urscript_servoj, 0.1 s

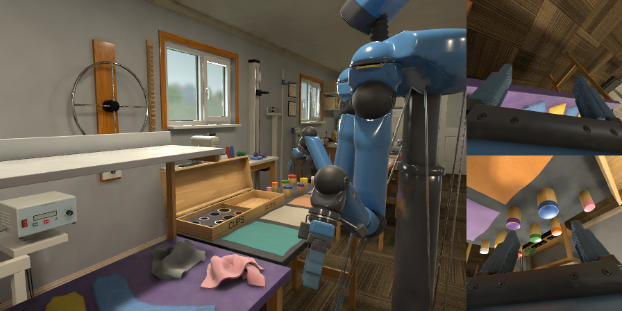R joints 49 2 142 -3 -114 4, 320 -510 173, 29 -41 -87, 82 57 0, 80. L joints 62 -6 134 0 -103 -62, 252 538 95, 20 37 -91, -4 93 37, 94. Torso joints 631. Base. Camera 263 1199 441, 23 -97 -12, -97 -23 -1
servoj([0.8562, 0.0374, 2.4728, -0.0558, -1.9904, 0.0726]) # right
rq_move(38) # right
servoj([1.0857, -0.1037, 2.3392, 0.0041, -1.8013, -1.0851]) # left
rq_move(0) # left
set_torso([0.631])
set_base([0.000, 0.000, 0.0000])

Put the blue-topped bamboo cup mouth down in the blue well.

servoj([0.8547, 0.0339, 2.4818, -0.0571, -1.9931, 0.0730]) # right
servoj([1.0935, -0.1015, 2.3344, 0.0100, -1.8002, -1.0900]) # left
set_base([0.017, -0.025, -0.0001])
